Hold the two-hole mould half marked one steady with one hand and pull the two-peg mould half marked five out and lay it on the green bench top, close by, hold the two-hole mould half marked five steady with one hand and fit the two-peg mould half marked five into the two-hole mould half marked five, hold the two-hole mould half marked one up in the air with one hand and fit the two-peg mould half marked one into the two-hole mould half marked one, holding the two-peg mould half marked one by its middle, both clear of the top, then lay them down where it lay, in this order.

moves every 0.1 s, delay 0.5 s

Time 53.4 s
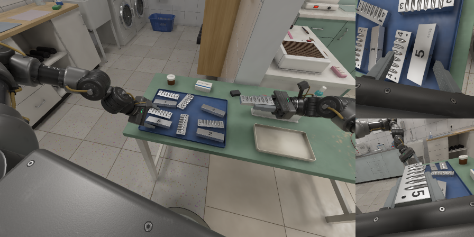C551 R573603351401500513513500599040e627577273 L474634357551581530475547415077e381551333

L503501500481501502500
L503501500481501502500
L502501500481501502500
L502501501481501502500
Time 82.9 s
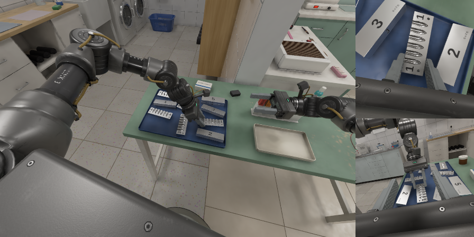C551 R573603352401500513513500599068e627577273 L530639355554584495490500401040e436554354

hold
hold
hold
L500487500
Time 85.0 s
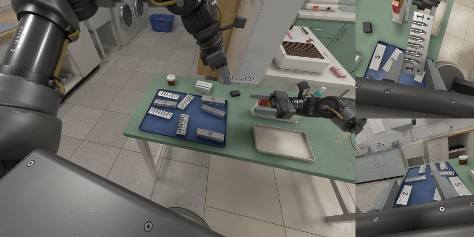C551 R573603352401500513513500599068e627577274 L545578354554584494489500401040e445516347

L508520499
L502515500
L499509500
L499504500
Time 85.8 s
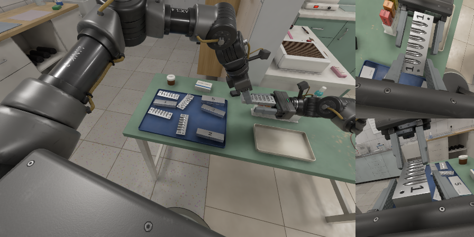C551 R572603351401500513513500599068e627577273 L567599352554584493488500401040e468530347

R499499500500500500460
R499499499500500500460
R499499499500500500490
R500500499500500500490
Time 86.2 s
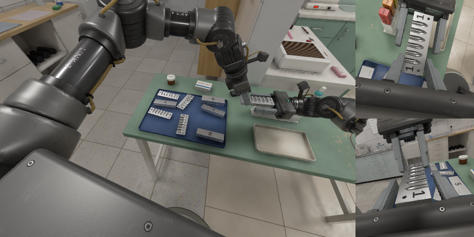C551 R573603352401500513513500599068e627577273 L567601352554584493488500401040e468530347

R500500499500499500490
hold
hold
L500499500
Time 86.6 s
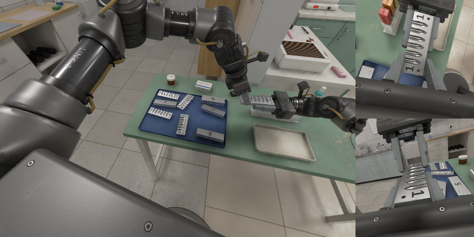C551 R573603352401500513513500599040e627577273 L567601352554584493487499401040e468530347

hold
hold
L500500500500500500512
hold
hold
R499499500
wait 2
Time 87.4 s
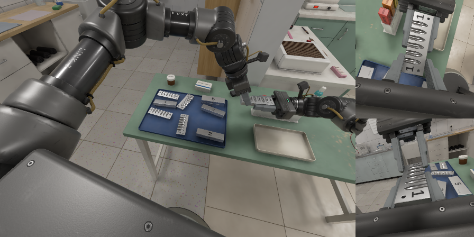C551 R573603352401500513513500599040e627577274 L567601352554584493488499401040e468530347

L500496500
L500489500
L497480500
L493473500
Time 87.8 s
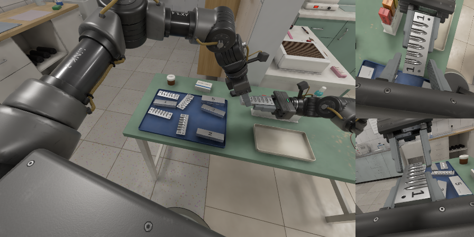C551 R573603351401500512512500599040e627577274 L567601352554584493488499401052e468530347

L483473503
L470480509499500500500
L459493515497501500500
L454507520496501501500e461503508
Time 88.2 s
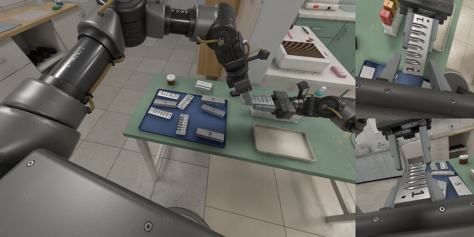C551 R572603351401500512512500599040e627577274 L567598352554584493488499401052e468529347

L453517522495501501500e462509508
L455520521495501501500e464512507
L454521521495501501500e465514506
L454520521496501501500e467513504
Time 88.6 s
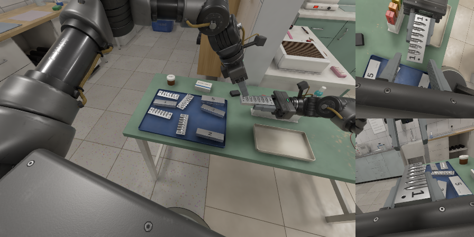C551 R572603352401500512512500599040e627577274 L561589354554584493488499401052e461524347

L454520521496501501500e470511502
L454519521495501501500e472510501
L454520521495501501500
L454520521495500501500
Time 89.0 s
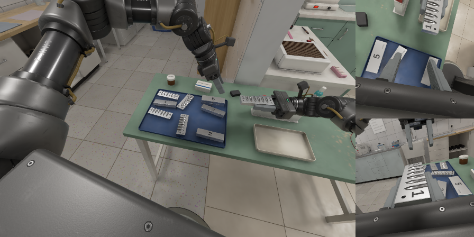C551 R572603351401500512512500599040e627577274 L540595363553584486486492401052e446526350

L454521521496501501500
L454520521496501501500
L454519521496501501500
L455519521495501501500
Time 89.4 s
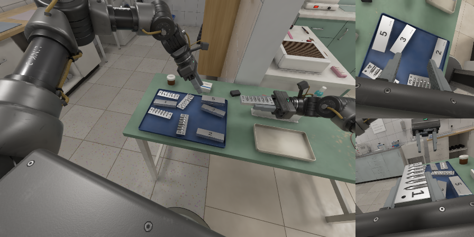C551 R573603352401500512512500599040e627577274 L522603372552583480485486402052e433531351

L457520520496501501500
L461522518496500501500
L470523514497500501500
L482525508
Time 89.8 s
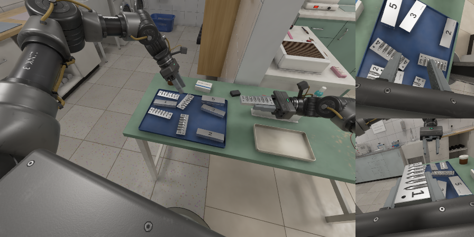C551 R573603351401500512512500599040e627577274 L503612381551582474484480403052e425536351

L493520503
L498511500
hold
hold
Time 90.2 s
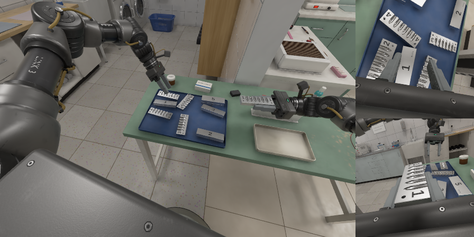C551 R572603351401500512512500599040e627577274 L486620389550581469484474405052e423540351

hold
L502509497
L505518494
L505524492
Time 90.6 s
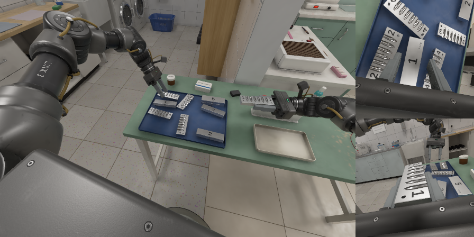C551 R572603351401500512512501599040e627577274 L483627390550581468483473405052e425544352

L504522493
L502518494
L501512496
L500507498
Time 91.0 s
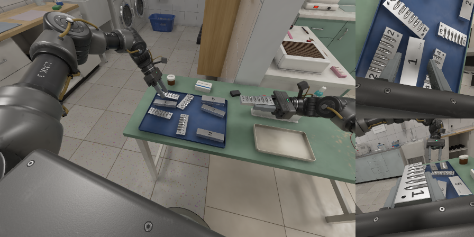C551 R572603352401500512512500599040e627577274 L484629389549581468484473405052e425545352

L499503499
L499501499
L500500499500500500460
L500500500500500500460
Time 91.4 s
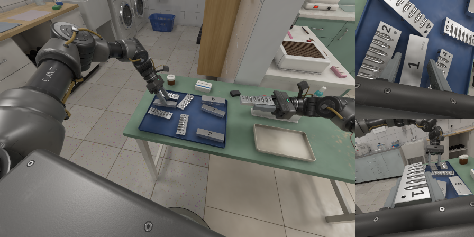C551 R573603351401500512512500599040e627577274 L485637387550581468484473405052e425551353

L500500500500500500460
L500500500500500500460
L500499499
L500495499
